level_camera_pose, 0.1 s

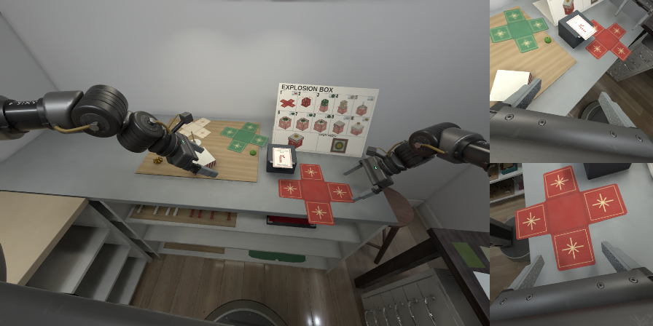R 401 565 423, -56 83 5, 9 0 100, 110. L -122 420 406, 56 77 31, 48 0 -88, 110. Base. Camera 1419, 0 73 69, 100 0 0
R600641356444583505509500600110 L470605352556577531548500412110 B500500500

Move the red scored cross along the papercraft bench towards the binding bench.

R601649356444583505509500600110
